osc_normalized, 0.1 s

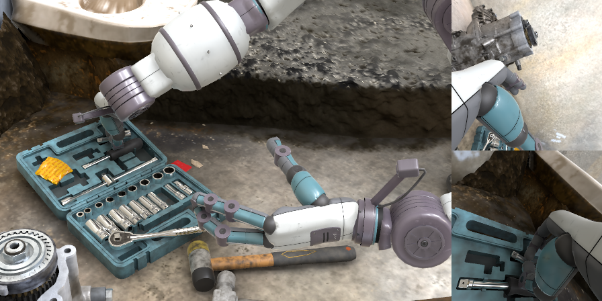R 859 -242 52, -1 -17 -98, 29 -94 16, 0, tips 24 44 133, 28 68 135, 9 56 79. L 620 250 324, 64 -76 13, -76 -60 25, 119, tips 21 13 152, 30 -130 154, 6 -130 154. Camera 699 934 856, -7 -81 -58, -100 6 3

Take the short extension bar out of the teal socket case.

[0.000, 0.003, 0.016, 0.000, 0.000, 0.000, 1.00, 0.000, 0.000, 0.000, 0.000, 0.000, 0.000, 0.000, 0.000, 0.000, 0.000, 0.000, 0.000, 0.000, 0.000, 0.000, -1.00, 0.000, 0.000, 0.000, 0.000, 0.000, 0.000, 0.000, 0.000, 0.000]
